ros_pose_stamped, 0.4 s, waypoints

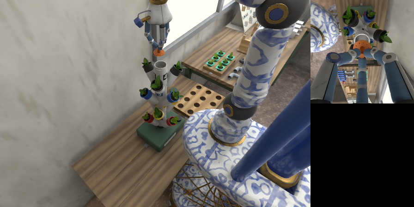R 400 50 617, 0 0 -100, 85 -53 0, 8, tips 0 -12 147, 10 6 146, -10 6 146. Base. Camera 15 497 980, 44 -47 -77, -75 -66 -3
pose: {position: {x: 0.3997, y: 0.0495, z: 0.6169}, orientation: {x: -0.875, y: -0.484, z: -0.001, w: 0.001}}
gripper: {position: 0.0076}
thumb: {thumb_x: 0.0000, thumb_y: -0.0122, thumb_z: 0.1466}
index: {index_x: 0.0099, index_y: 0.0061, index_z: 0.1461}
middle: {middle_x: -0.0100, middle_y: 0.0058, middle_z: 0.1462}
base: {forward: 0.0000, left: 0.0000, turn_left: 0.000}

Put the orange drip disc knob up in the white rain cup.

pose: {position: {x: 0.3990, y: 0.0507, z: 0.6171}, orientation: {x: -0.875, y: -0.484, z: -0.001, w: 0.000}}
gripper: {position: 0.0000}
thumb: {thumb_x: 0.0000, thumb_y: -0.0009, thumb_z: 0.1412}
index: {index_x: -0.0033, index_y: -0.0016, index_z: 0.1379}
middle: {middle_x: 0.0036, middle_y: -0.0024, middle_z: 0.1380}
base: {forward: 0.0002, left: -0.0070, turn_left: 0.000}
